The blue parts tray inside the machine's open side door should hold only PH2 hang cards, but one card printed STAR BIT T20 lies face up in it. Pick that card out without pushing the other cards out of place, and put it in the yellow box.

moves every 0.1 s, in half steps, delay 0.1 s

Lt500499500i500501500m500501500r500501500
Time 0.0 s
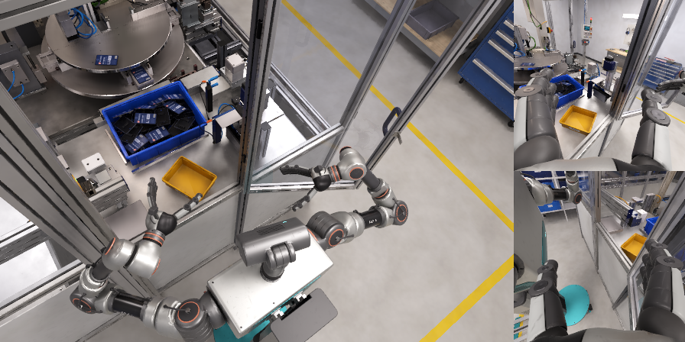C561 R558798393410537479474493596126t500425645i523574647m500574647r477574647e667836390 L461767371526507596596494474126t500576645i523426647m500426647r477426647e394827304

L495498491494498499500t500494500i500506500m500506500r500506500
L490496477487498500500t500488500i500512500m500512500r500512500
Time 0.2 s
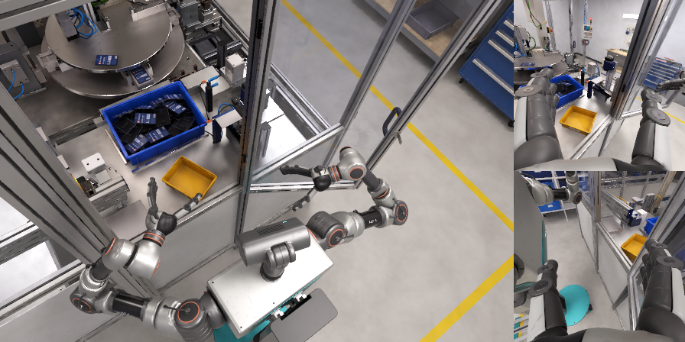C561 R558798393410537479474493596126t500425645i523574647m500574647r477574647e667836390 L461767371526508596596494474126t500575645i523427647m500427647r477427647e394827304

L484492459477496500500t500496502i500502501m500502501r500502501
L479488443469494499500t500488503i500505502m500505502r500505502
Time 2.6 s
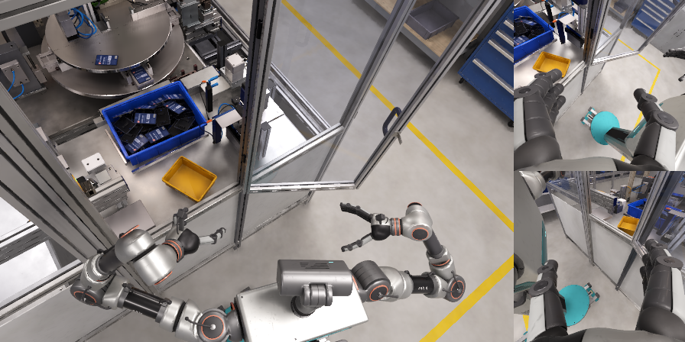C561 R609798354408537512510493599126t500425645i523574647m500574647r477574647e706836319 L487762343542561567590482460108t500564645i523438646m500438646r477438646e407790304

B457483433
L497502502 B463482439
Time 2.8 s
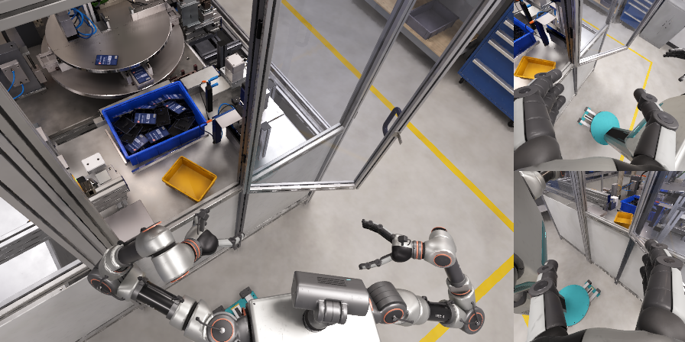C561 R623798339410537522521493598126t500425645i523574647m500574647r477574647e716836293 L502761341550561562585482450108t500564645i523438646m500438646r477438646e417790312

B469483447
B476486458
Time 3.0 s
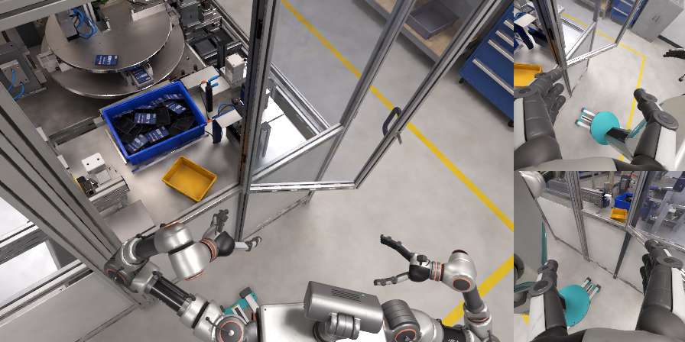C561 R635798327412537530530493595126t500425645i523574647m500574647r477574647e724836271 L514762340555561557580482442108t500564645i523438646m500438646r477438646e427790319

B483489470
B490493482
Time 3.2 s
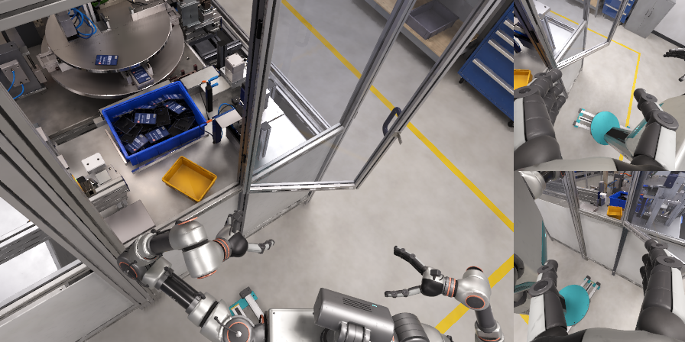C561 R643798318414537535535493593126t500425645i523574647m500574647r477574647e728836255 L523761339558561554576482438108t500564645i523438646m500438646r477438646e436790324

B498499493
B507505494
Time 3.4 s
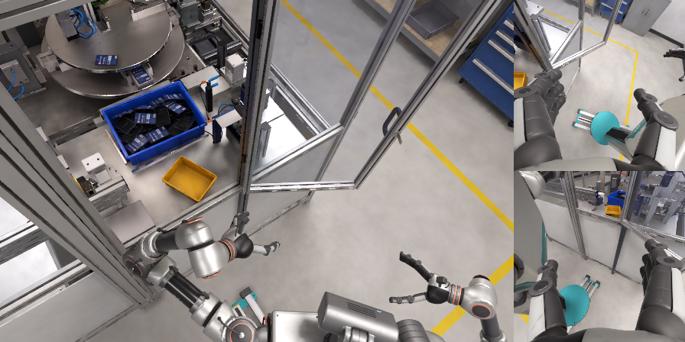C561 R645798315415537537537493592126t500425645i523574647m500574647r477574647e730836248 L526761338559561553575482436108t500564645i523438646m500438646r477438646e440790326

B517513488
B527520480
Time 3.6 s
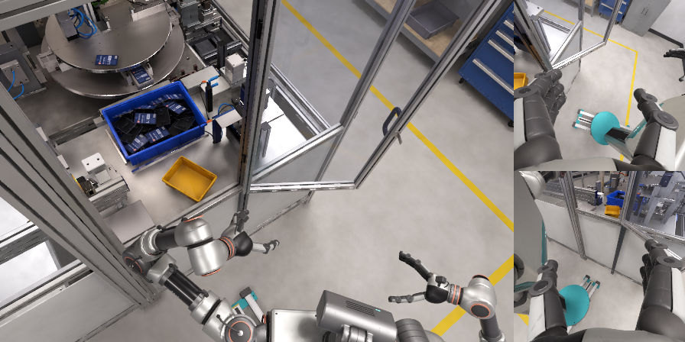C561 R644798316415537538538493592126t500425645i523574647m500574647r477574647e729836248 L525761340560561552574482435108t500564645i523438646m500438646r477438646e439790328

B536527473
B541533467
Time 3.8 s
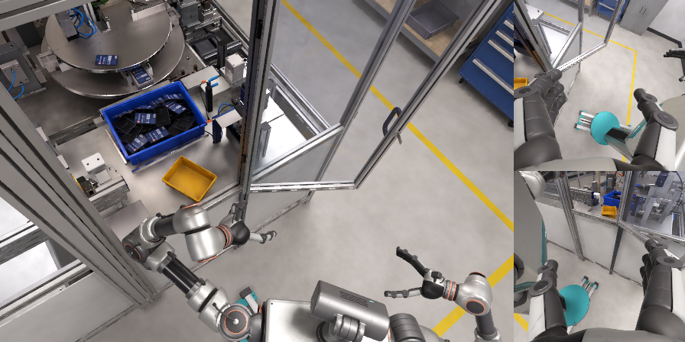C561 R641798321417537541541493591126t500425645i523574647m500574647r477574647e724836250 L523761349562561550572482433108t500564645i523438646m500438646r477438646e437790338

B545537463
B546540462
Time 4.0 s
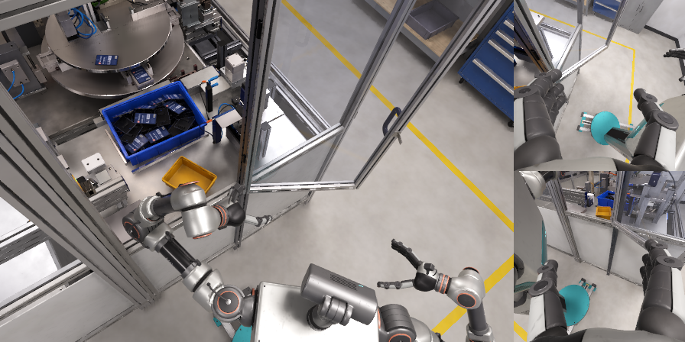C561 R637798328419537545546493588126t500425645i523574647m500574647r477574647e717836252 L520762363564561547568482429108t500564645i523438646m500438646r477438646e435790354

B544542463
B541541465
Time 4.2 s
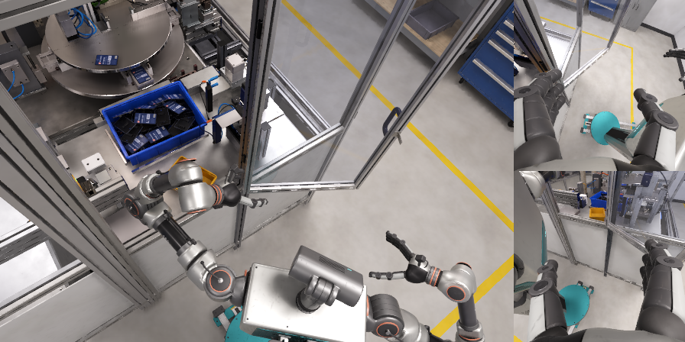C561 R632798336422537550551493586126t500425645i523574647m500574647r477574647e708836254 L518762377567561543564482425108t500564645i523438646m500438646r477438646e432790373

B536537468
B529532473
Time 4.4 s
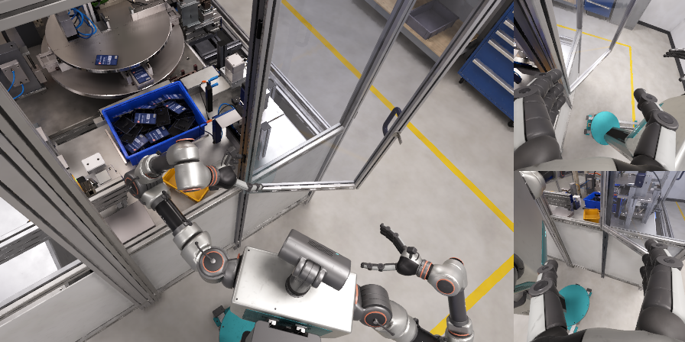C561 R627798342425537554556493583126t500425645i523574647m500574647r477574647e699836257 L515762390569561539560482422108t500564645i523438646m500438646r477438646e430790391

B521524479
B513515487
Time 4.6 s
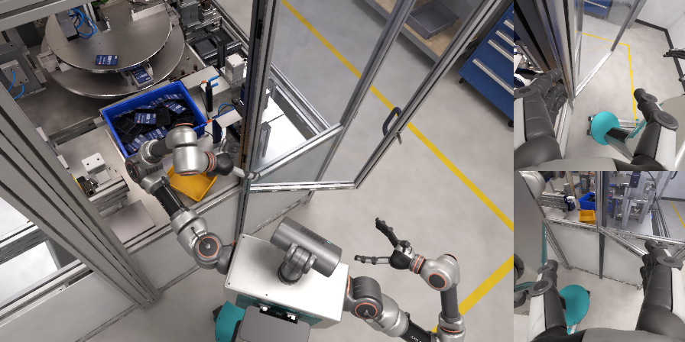C561 R624798347427538557559493580126t500425645i523574647m500574647r477574647e691836259 L514762399571561536557482420108t500564645i523438646m500438646r477438646e429790404

hold
hold
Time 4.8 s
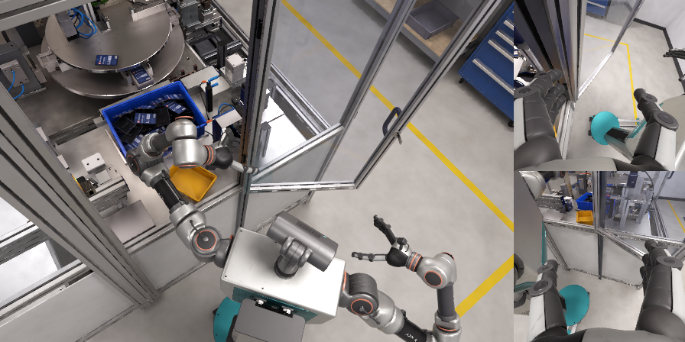C561 R623798349428538558560493579126t500425645i523574647m500574647r477574647e687836260 L513762402571561535555482419108t500564645i523438646m500438646r477438646e428790411

hold
hold
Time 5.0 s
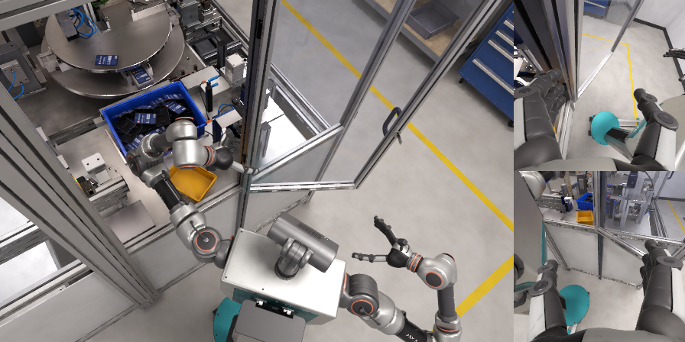C561 R623798347428537558560493580126t500425645i523574647m500574647r477574647e687836260 L514762401571561535555482419108t500564645i523438646m500438646r477438646e428790411

hold
hold
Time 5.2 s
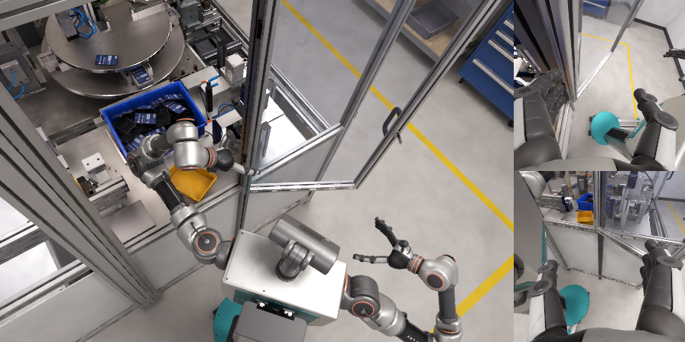C561 R624798347428537558560493580126t500425645i523574647m500574647r477574647e688836259 L514762400571561535556482419108t500564645i523438646m500438646r477438646e428790411

hold
hold
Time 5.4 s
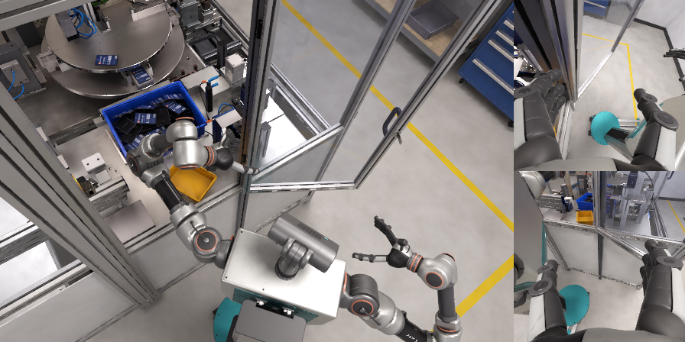C561 R623798348428537558560493580126t500425645i523574647m500574647r477574647e688836260 L514762401571561535555482419108t500564645i523438646m500438646r477438646e428790411

hold
hold
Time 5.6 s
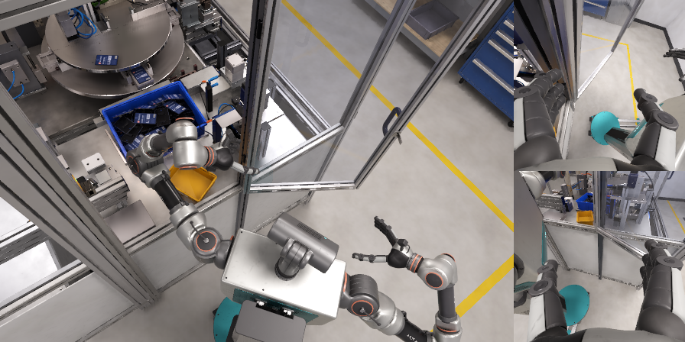C561 R623798348428537558560493580126t500425645i523574647m500574647r477574647e687836260 L514762401571561535555482419108t500564645i523438646m500438646r477438646e428790411

L495516516498500504500t500496500i500503500m500503500r500503500e483506485
L487532533495502509500t500490500i500509500m500509500r500509500e468520474
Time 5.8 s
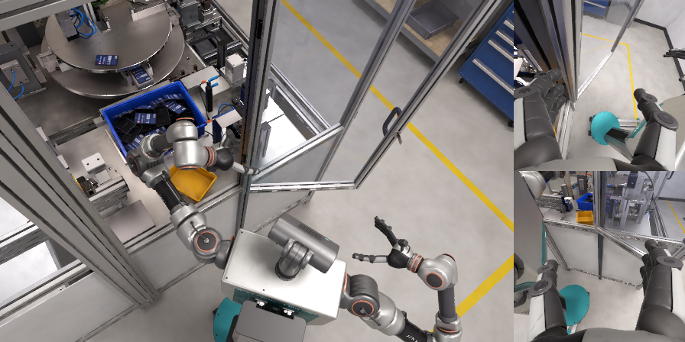C561 R623798348428537558560493580126t500425645i523574647m500574647r477574647e687836260 L514762401571561535556482419108t500563645i523438646m500438646r477438646e428790411

L478546547491502515500t500487500i500513500m500513500r500513500e466528473
L472560559488500517500t500491500i500513500m500513500r500513500e470536475
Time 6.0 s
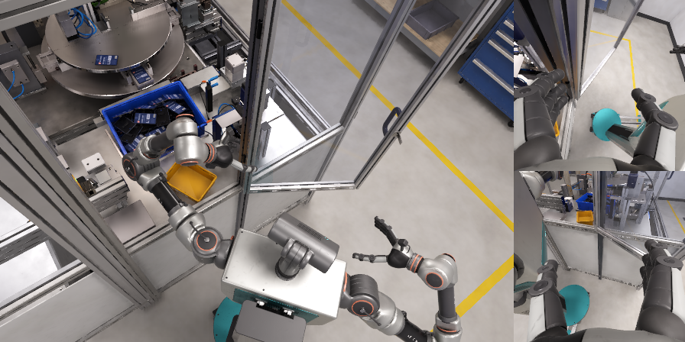C561 R623798348428537558560493580126t500425645i523574647m500574647r477574647e687836260 L512767406568565533556482419097t500558645i523444646m500444646r477444646e425792408

L467566566483496518500t500494500i500512500m500512500r500512500e476538478
L461568568479490516500t500496500i500505500m500505500r500505500
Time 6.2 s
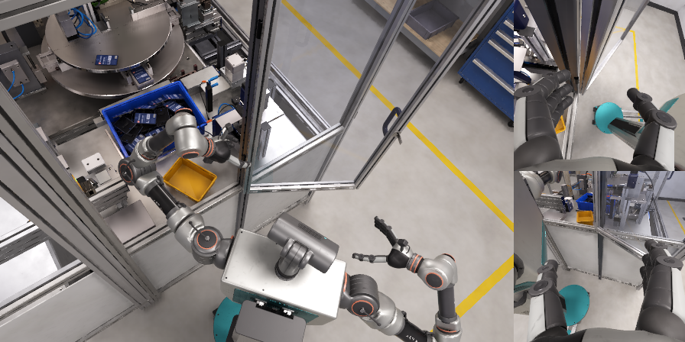C561 R623798348428537558560493580126t500425645i523574647m500574647r477574647e687836260 L509774412564571529557482420083t500552645i523452646m500452646r477452646e421796405

L456566567470476510500t500494500i500505500m500505500r500505500
L453564564460460508500t500492500
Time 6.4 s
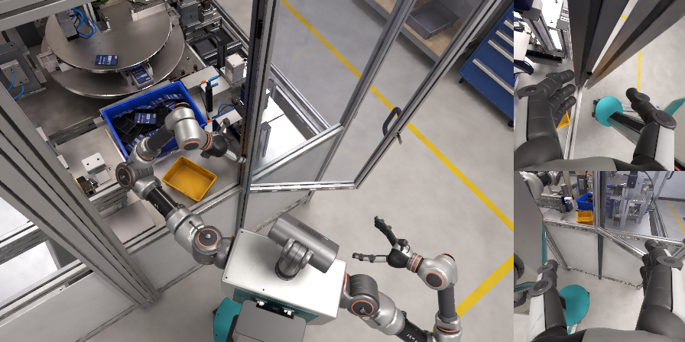C561 R623798348428537558560493580126t500425645i523574647m500574647r477574647e687836260 L504781420558577525562478425078t500551645i523456646m500456646r477456646e418800403

L451562561459452506500t500500501i500503500m500503500r500503500
L451558558461450505500t500501500i500501500m500501500r500501500
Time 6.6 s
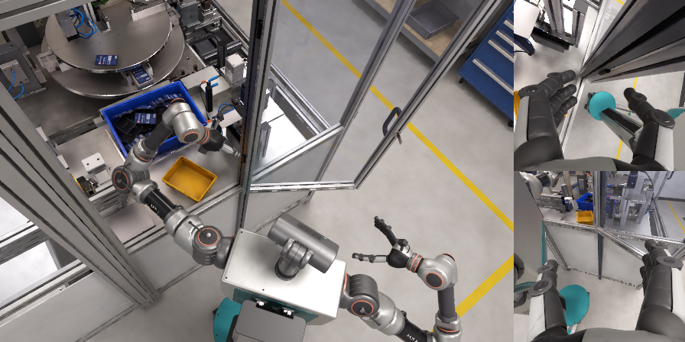C561 R623798348428537558560493580126t500425645i523574647m500574647r477574647e688836260 L499789427553582521574468441072t500547645i523458646m500458646r477458646e415802399

L451554555461448505500t500497500
L450552553464446505500t500497499i500502500m500502500r500502500
